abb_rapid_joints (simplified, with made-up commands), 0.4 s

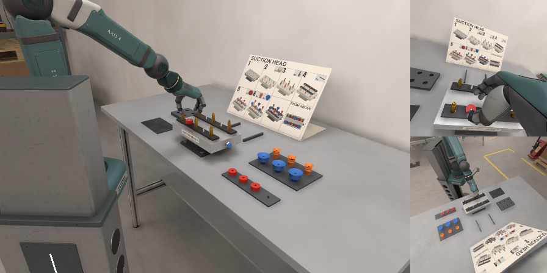R joints 47 -12 139 11 34, 365 -279 140, 36 11 -93, 29 -96 0, 37, tips 15 21 124, 24 73 125, 6 73 126. Torso joints 529. Base. Camera -639 -385 511, 90 4 -43, 4 -100 -1
MoveAbsJ [46.8,-12.2,139.4,10.5,33.8], v10, fine, tool0;
g_MoveTo 37.2;
Set_thumb [15.0,20.9,124.3];
Set_index [23.9,73.0,125.4];
Set_middle [5.9,73.2,125.7];
Set_torso [529.3];
Set_base [0.0,0.0,0.0];

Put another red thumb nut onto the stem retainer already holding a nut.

MoveAbsJ [52.4,-16.5,135.5,19.3,30.1], v150, fine, tool0;
g_MoveTo 37.0;
Set_thumb [15.1,21.7,124.3];
Set_index [23.8,73.0,125.3];
Set_middle [5.8,73.3,125.7];
Set_base [0.1,0.0,0.0];
